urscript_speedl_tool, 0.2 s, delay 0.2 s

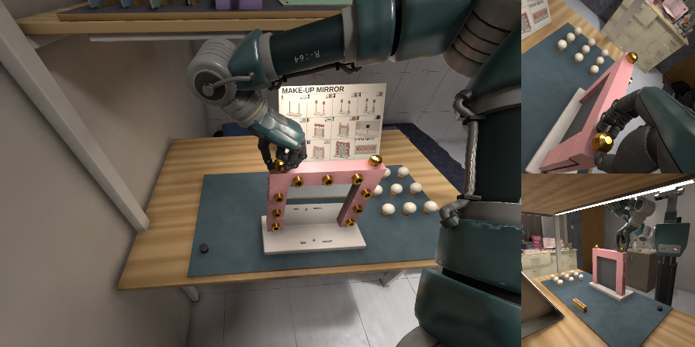R 42 305 339, 1 100 0, 100 -1 7, 20, tips 11 27 124, 25 62 125, 6 62 125, -10 42 56, -22 42 51. Base. Head -17 45. Camera 593, 0 71 71, 100 0 0

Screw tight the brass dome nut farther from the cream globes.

speedl(in_tool([-0.007, -0.003, -0.008, -0.03, 0.03, -1.81]), a=5)
rq_move(181)
set_thumb([0.004, -0.016, -0.001])
set_index([-0.001, 0.019, 0.000])
set_middle([0.000, 0.020, -0.001])
set_ring([0.000, -0.003, 0.010])
set_little([0.000, 0.000, 0.000])
set_base([0.000, 0.000, 0.00])
set_head([0.00, 0.00])
